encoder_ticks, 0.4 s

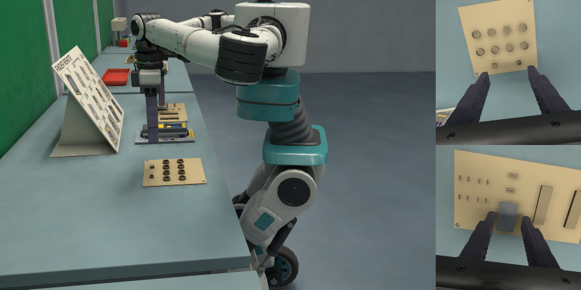R joints 90 40 -97 98 -91 83 -142, 475 -186 843, 0 0 -100, -33 94 0, 44. L joints 78 92 -70 131 -84 96 -120, 301 374 918, 0 0 -100, -33 94 0, 64. Torso joints 315. Base. Camera -32 1239 1252, 18 -91 -37, -98 -19 2
3074,2507,944,3162,1017,2993,433,44,2933,3091,1257,3543,1091,3140,678,64,315,0,0,2048

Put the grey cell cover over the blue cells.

3067,2507,940,3157,1007,2986,431,44,2932,3090,1257,3543,1091,3140,678,64,315,0,0,2048
